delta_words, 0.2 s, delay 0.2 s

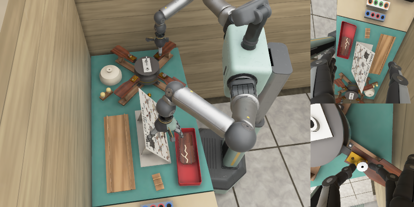R 27 1414 1390, 0 100 9, -2 -9 100, 30, tips 0 -25 145, 23 103 129, 0 23 147, -23 99 132. L 38 1123 579, 0 100 0, -96 0 -26, 126, tips 0 76 145, 23 -74 147, 0 -74 147, -23 -74 147. Base. Camera 1565, 0 83 56, 100 0 0

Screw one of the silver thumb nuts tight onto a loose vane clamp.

R right 0 ccw 9 close 22t500506499i500499500m500490498r500503497 L right 0 B500500500
